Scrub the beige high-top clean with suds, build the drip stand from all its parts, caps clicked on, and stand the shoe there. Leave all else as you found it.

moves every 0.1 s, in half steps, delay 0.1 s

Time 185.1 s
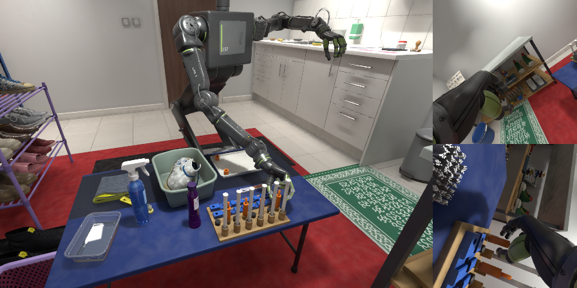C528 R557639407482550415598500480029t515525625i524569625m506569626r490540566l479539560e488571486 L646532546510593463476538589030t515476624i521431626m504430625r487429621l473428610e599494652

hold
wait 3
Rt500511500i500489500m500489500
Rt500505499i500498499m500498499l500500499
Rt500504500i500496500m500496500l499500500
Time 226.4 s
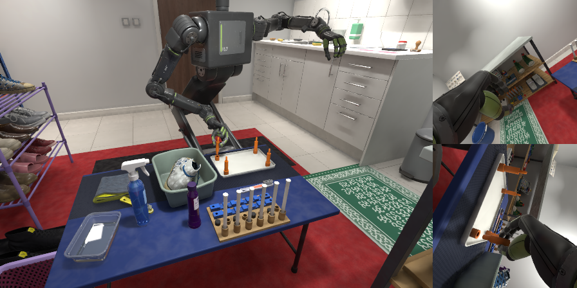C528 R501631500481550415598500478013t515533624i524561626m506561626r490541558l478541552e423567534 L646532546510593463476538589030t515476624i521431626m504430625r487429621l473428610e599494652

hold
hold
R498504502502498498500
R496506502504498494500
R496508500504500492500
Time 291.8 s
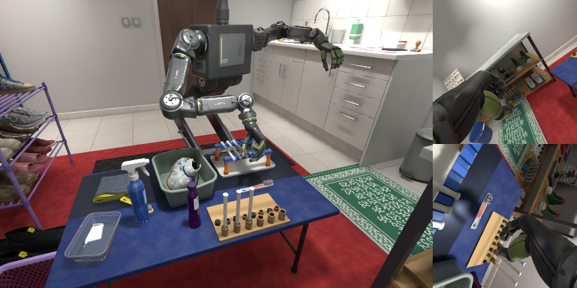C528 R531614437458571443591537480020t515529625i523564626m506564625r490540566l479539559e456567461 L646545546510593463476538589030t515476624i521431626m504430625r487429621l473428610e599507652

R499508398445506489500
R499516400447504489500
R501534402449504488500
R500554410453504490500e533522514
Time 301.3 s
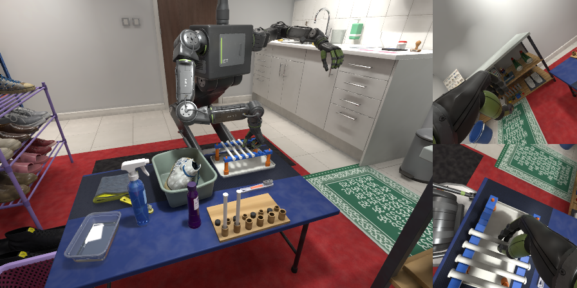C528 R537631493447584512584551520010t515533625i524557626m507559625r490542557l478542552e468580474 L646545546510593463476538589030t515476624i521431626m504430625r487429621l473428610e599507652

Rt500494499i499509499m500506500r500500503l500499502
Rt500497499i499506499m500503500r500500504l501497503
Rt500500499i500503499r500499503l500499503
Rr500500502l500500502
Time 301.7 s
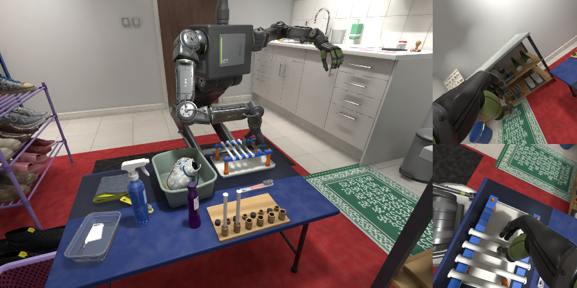C528 R537631493447584512584551520022t514528625i523565625m507565625r490542561l478539555e468580474 L646545546510593463476538589030t515476624i521431626m504430625r487429621l473428610e599507652

R502494500r500500502l500500502
R504486500r500500502
R506480500r500500502l501500502
R508474498498500500500r500500502
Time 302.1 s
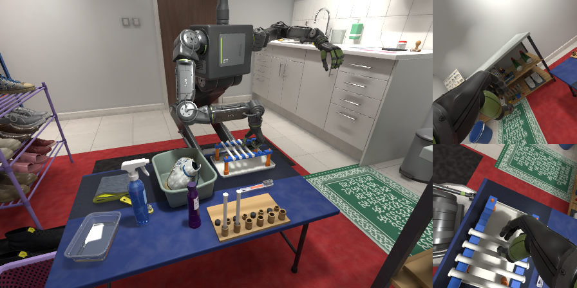C528 R538629493447584512584551520021t515529624i524565625m507565625r490541563l478539557e469580474 L646545546510593463476538589030t515476624i521431626m504430625r487429621l473428610e599507652

R505464482490500500500r500500502l500500502
R498454462482502499500
R491444436470506497500r500499501l500500501
R488442416460506498500l501500501
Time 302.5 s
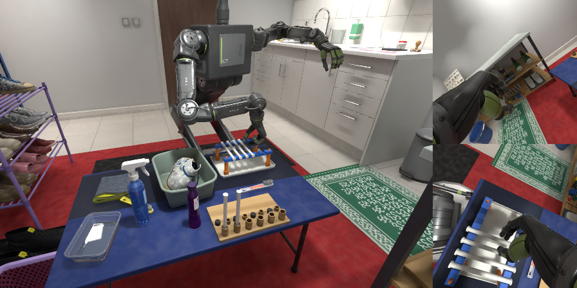C528 R538621486448585504585551514021t515529624i524565625m507565625r490541565l478539559e469576469 L646546546510593463476538589030t515476624i521431626m504430625r487429621l473428610e599507652

R485462403454508498500r500499501
R483488395450508496500
R480500389448508497500
R482502387446508497500
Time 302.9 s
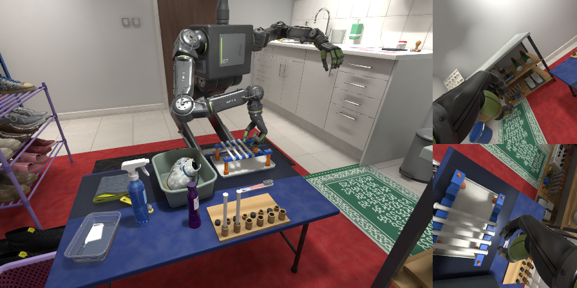C528 R535614466449584481586551494021t515529624i524565625m507564625r490540566l479539560e466571463 L646545546510593463476538589030t515476624i521431626m504430625r487429621l473428610e599507652

R482504389446508497500
R482504389446508497500
R482504389446508497500
R482506389448508497500
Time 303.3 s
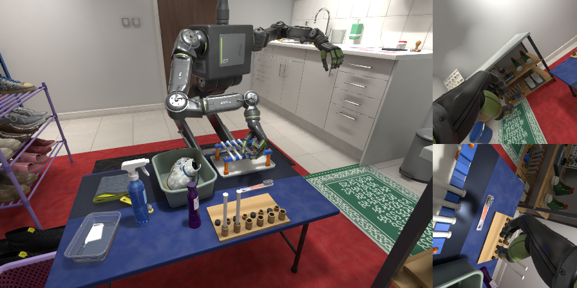C528 R531614440449572453586541469021t515529624i524565625m507564625r490540566l479539560e461567460 L646545546510593463476538589030t515476624i521431626m504430625r487429621l473428610e599507652

R482506387448508497500
R482510387446508495500
R485526393448508495500e512504501
R485546401454506496500
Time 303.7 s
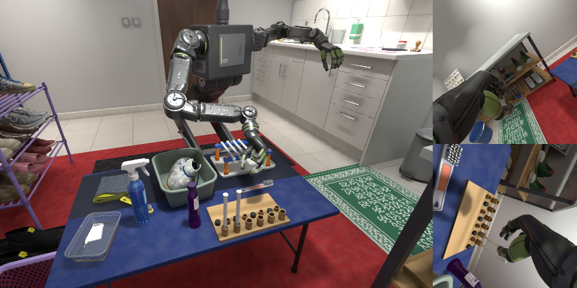C528 R527614411446548430584519449021t515529624i524565625m507564625r490540566l479539560e460567460 L646545546510593463476538589030t515476624i521431626m504430625r487429621l473428610e599507652

R488558416460504498500
R489566432468504498500
R494558450476504497500
R497534476488502499500
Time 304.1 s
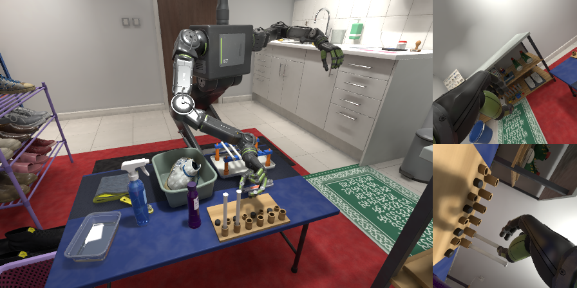C528 R524625393444528422581503442021t515529624i524565625m507564625r490540566l479539560e470572464 L646545546510593463476538589030t515476624i521431626m504430625r487429621l473428610e599507652

hold
hold
hold
hold
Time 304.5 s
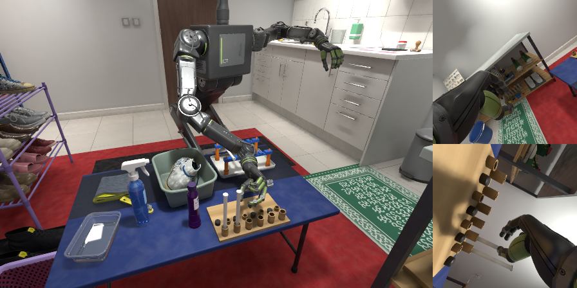C528 R524628391443526422581500442021t515529624i524565625m507564625r490540566l479539560e471572465 L646545546510593463476538589030t515476624i521431626m504430625r487429621l473428610e599507652

R489506489t500499500i500501500m500501500
R479510477
R477510473
R483508479
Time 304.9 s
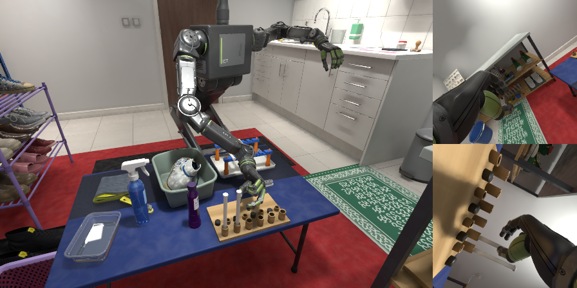C528 R522629388443526422581501441022t514528624i524565625m507565625r490540566l479539560e471572465 L646545546510593463476538589030t515476624i521431626m504430625r487429621l473428610e599507652

R487506485
R491504488
R494502492
R494502494
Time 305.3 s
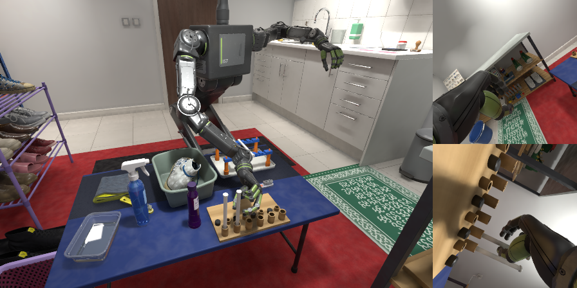C528 R519631384443526422581501441022t514528624i524566625m507565625r490540566l479539560e471572464 L646545546510593463476538589030t515476624i521431626m504430625r487429621l473428610e599507652

R496502498498498500500
R498500500
R500500502500500500500
hold
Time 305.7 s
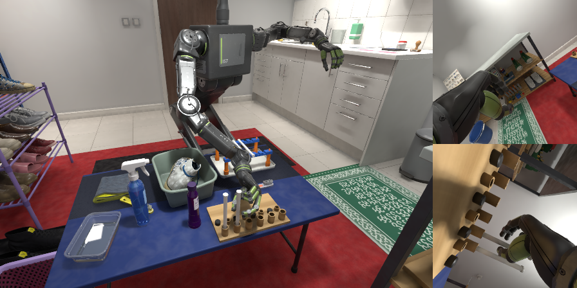C528 R518631383444525421582500442022t514528624i524566625m507565625r490540566l479539560e471572464 L646545546510593463476538589030t515476624i521431626m504430625r487429621l473428610e599507652

Rt501505500i500496500m500495500
hold
Rt500505500i500496500m500495500
Rt500504500i500496500m500495500
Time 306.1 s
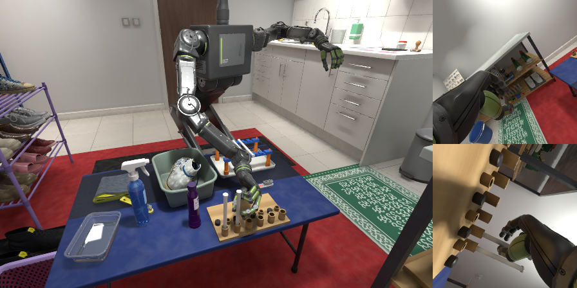C528 R518631383444526421581500442014t515532624i524562625m507561625r490540566l479539560e471572464 L646545546510593463476538589030t515476624i521431626m504430625r487429621l473428610e599507652

Rt500504500i500496500m500495500
Rt500504500i500496500m500494500
Rt500499500i500495500m500500499
Ri500495500
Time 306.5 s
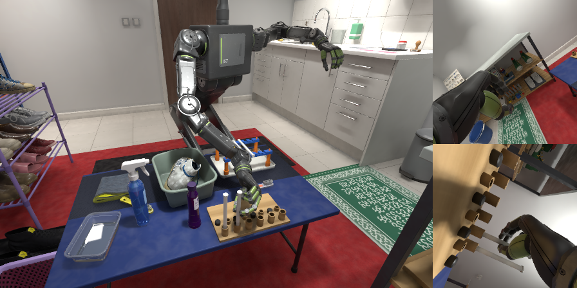C528 R518631383444526421581500442009t515534625i524558625m507557627r490540566l479539560e471572464 L646545546510593463476538589030t515476624i521431626m504430625r487429621l473428610e599507652

Rt500503499i499500500m499497499
Rt501510498i499500499m499494499r500500499l500500499
Rt501512497i499499499r500500497l500500497
Ri499497499m500495498
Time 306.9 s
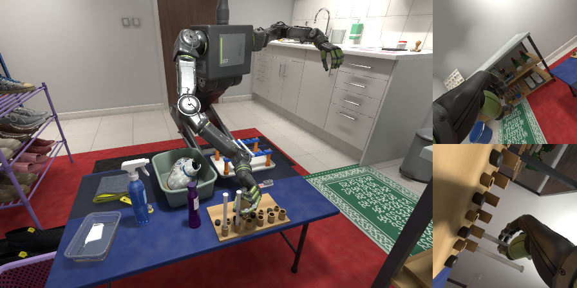C528 R518631383444526421581500442008t515534625i524557625m506557626r490540566l479539559e471572464 L646545546510593463476538589030t515476624i521431626m504430625r487429621l473428610e599507652

Rt500508498m500494497r500500497l501500497
Rr500500497
Rr500500497l501501498
R500498502r500500497l500500498
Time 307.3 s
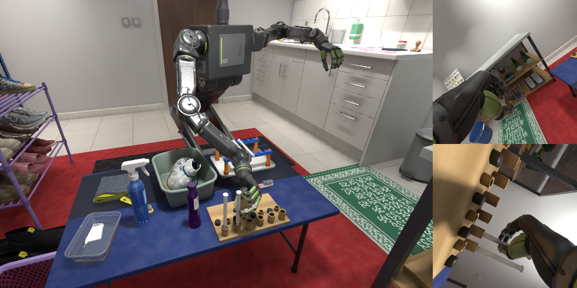C528 R518631383444526421581500442007t515534625i523556625m507557626r490540562l479539556e471572464 L646545546510593463476538589030t515476624i521431626m504430625r487429621l473428610e599507652

R500488502
R498478502i500498499r500501498l500501498
R500470502
R500464502
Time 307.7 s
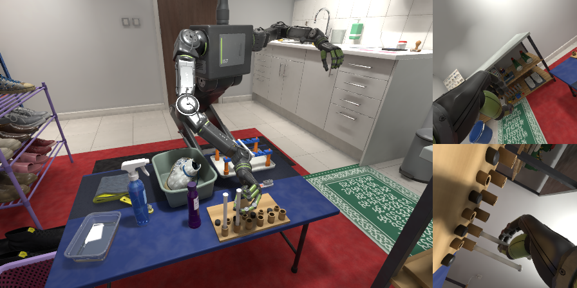C528 R518629383444526421581500442007t515534625i523556625m507557626r490540559l479540554e469571463 L646545546510593463476538589030t515476624i521431626m504430625r487429621l473428610e599507652

R500458502r500501499e483480483
R500456504
R503454514504498500500
R507454530510498502500
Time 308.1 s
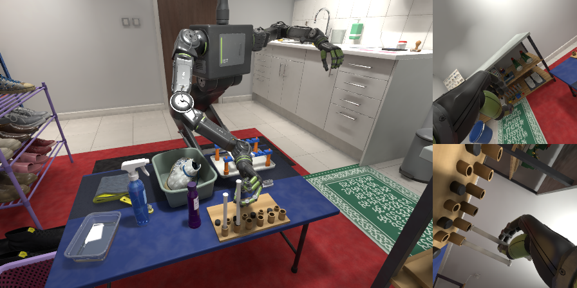C528 R518620383444526421581500442007t515534625i524557625m507557626r490541558l479541553e464567460 L646545546510593463476538589030t515476624i521431626m504430625r487429621l473428610e599507652

R513456557522496503500
R520462587534494504500
R523476603540492504500e477482489
R525488609544492504500e492486490
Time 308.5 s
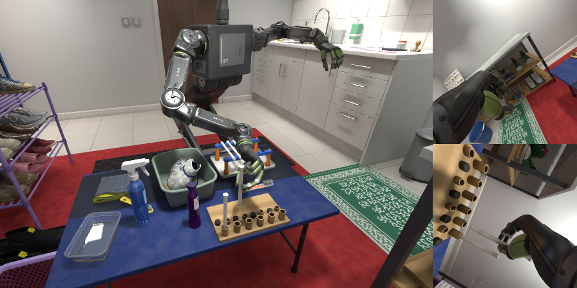C528 R522611398447540425584513447007t515534625i524557625m507557626r490541558l479541553e455562457 L646545546510593463476538589030t515476624i521431626m504430625r487429621l473428610e599507652

R528496611546490506500
R528498613546490506500
R528500613546492506500
R528500613546492506500
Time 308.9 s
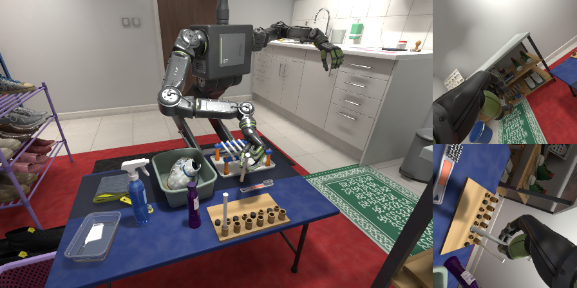C528 R527610419450559436586530459007t515534625i524557625m507557626r490541558l479541553e455562457 L646545546510593463476538589030t515476624i521431626m504430625r487429621l473428610e599507652

R530500613546492506500
R530500611546492506500
R528500611546492504500t499508498m499493497r499501499l500500499e534510504
R528500611546492504500
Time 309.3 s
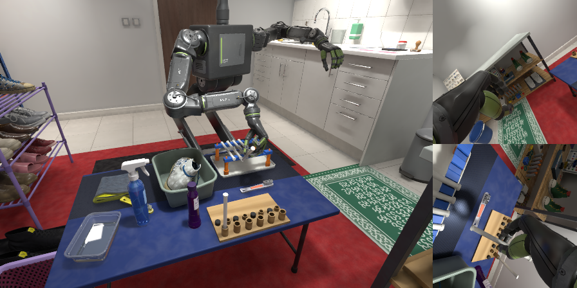C528 R533610446451577459587545481007t515534625i524557625m507556626r490541558l479541553e463565458 L646545546510593463476538589030t515476624i521431626m504430625r487429621l473428610e599507652

R527500609546492506500
R529502609546490506500
R529506609544490506500
R527514605542492504500
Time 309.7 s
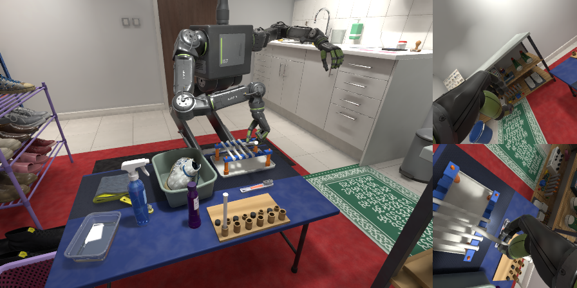C528 R538610468450584480586551501007t515534625i524557625m506556626r490542557l478541552e469568461 L646545546510593463476538589030t515476624i521431626m504430625r487429621l473428610e599507652

R523536593538494504500
R518554577532494504500
R515554559524496503500
R512546543518496501500
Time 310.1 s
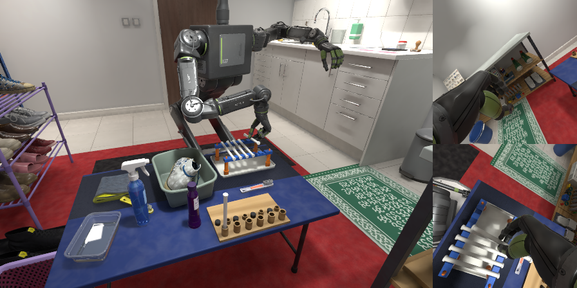C528 R543617488448585502583551521007t515534625i524557625m506556626r489542557l478541552e476575468 L646545546510593463476538589030t515476624i521431626m504430625r487429621l473428610e599507652

R505540526510498500500
R503534512504500500500
R500520504502500500500
hold
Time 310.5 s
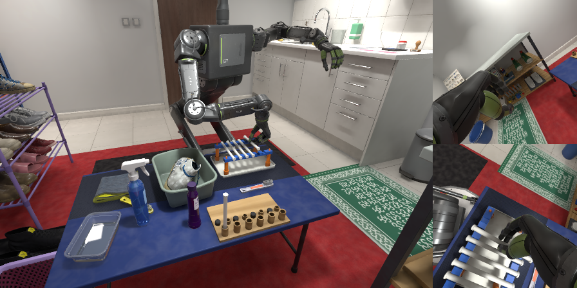C528 R545626495447584508583550527007t515534625i524557625m506556626r489542557l478541552e477578472 L646545546510593463476538589030t515476624i521431626m504430625r487429621l473428610e599507652

hold
hold
R502502502502498500500t498509497i500499500
R502504502506496502500
R502506502508496502500
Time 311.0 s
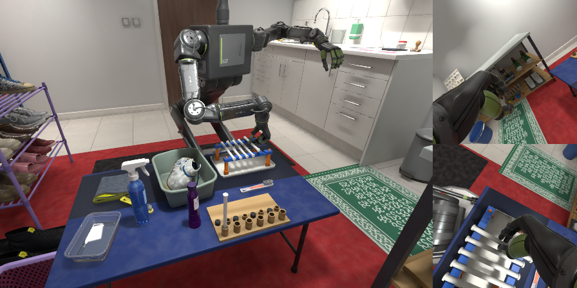C528 R545626495447584509582549529007t515534625i524557625m506556626r489542557l478541552e477578473 L646545546510593463476538589030t515476624i521431626m504430625r487429621l473428610e599507652

R502506502506496502500
R502506504506496502500
R502506504506496504500
R502508504
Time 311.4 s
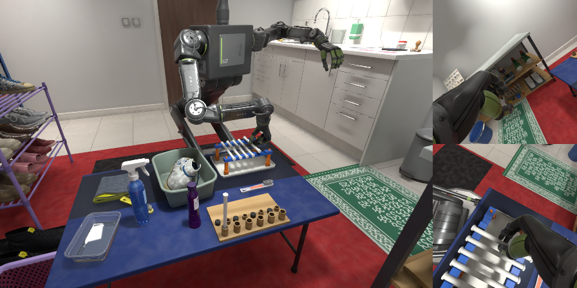C528 R545627495445583512580549534007t515534625i524557625m506556626r489542557l478541552e479578473 L646545546510593463476538589030t515476624i521431626m504430625r487429621l473428610e599507652

R502512502502498500500
R500514502
R498512502
R498512502
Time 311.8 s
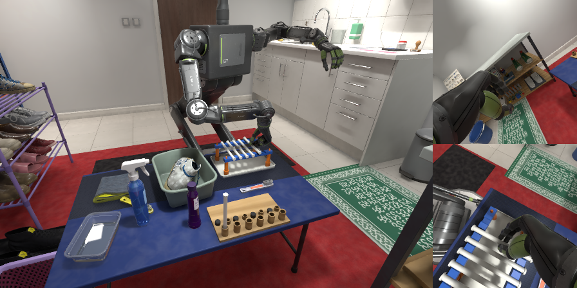C528 R546629495444582513580548536007t515534625i524557625m506556626r489542557l478541552e479579473 L646545546510593463476538589030t515476624i521431626m504430625r487429621l473428610e599507652

R500512500
R500510500
hold
R500500502
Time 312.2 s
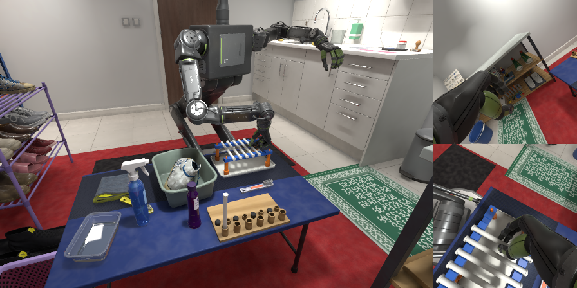C528 R545631495444582513580548536007t515534625i524557625m506555625r489542557l478541552e479579474 L646545546510593463476538589030t515476624i521431626m504430625r487429621l473428610e599507652

hold
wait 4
Rt499506498m500496498
Rt500502500m500499500
Rt500499500i500501500m500501500
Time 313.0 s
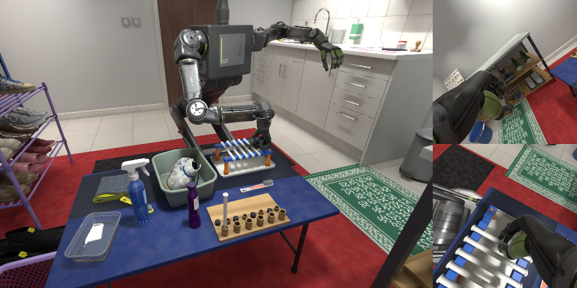C528 R545631495444582513580548536007t515534625i524557625m506556626r489542557l478541552e479579474 L646545546510593463476538589030t515476624i521431626m504430625r487429621l473428610e599507652

Rt500497500i500504500m500503500
Rt500495499i500506500m500507499
Rt500495499i500506500m500508499r500500502l500499502
Rt500498500i500504500m500505500r501497504l501498505
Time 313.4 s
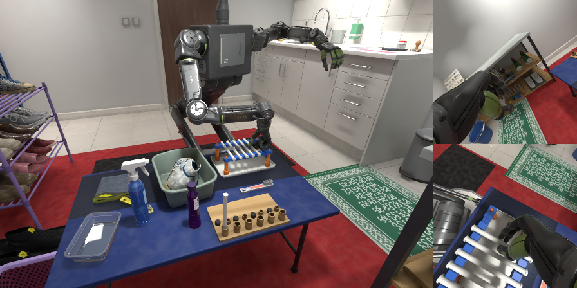C528 R545631495444582513580548536014t515531625i524560625m506559625r489542557l478541552e479579474 L646545546510593463476538589030t515476624i521431626m504430625r487429621l473428610e599507652

Rr500498506
Rt500501500r500500504l500500503
R502494500r500501503l500500503
R506486500r500500502l500500502
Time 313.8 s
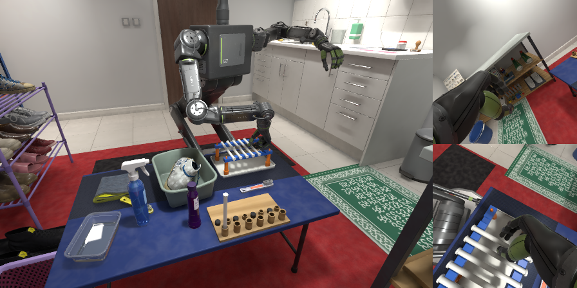C528 R545631495444582513580548536020t515529625i524564625m506564625r490540563l479539557e479579474 L646545546510593463476538589030t515476624i521431626m504430625r487429621l473428610e599507652

R508478500r500500502
R506474498498500500500r500500502l501500501
R499464482490504500500
R492454460480506501500
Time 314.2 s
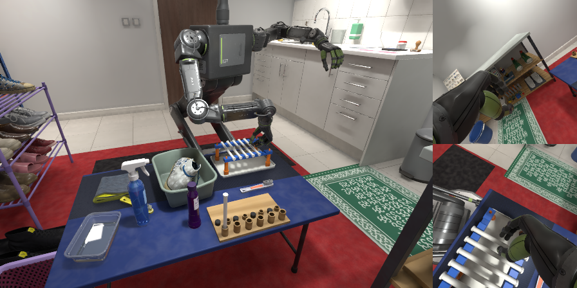C528 R547626494445582512580549535020t515529624i524564625m506564625r490541566l479539559e480577472 L646545546510593463476538589030t515476624i521431626m504430625r487429621l473428610e599507652

R483444437470510499500
R476444421462512500500
R469464405456514500500
R467488398452516500500
